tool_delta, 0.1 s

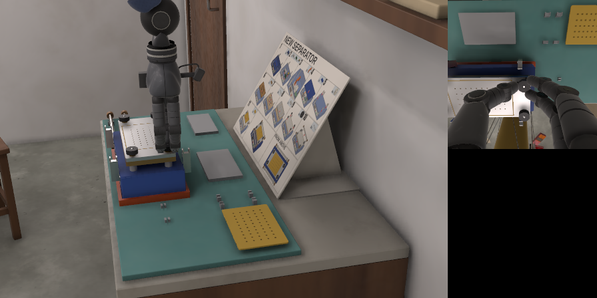R -132 515 1207, -1 100 0, 15 0 -99, 13, tips 0 -18 176, 15 18 178, -15 16 178. Base. Camera 650, -1 41 91, 100 2 0

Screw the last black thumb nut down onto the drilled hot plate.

R501501500499500551487t500506498i500494498m500494498
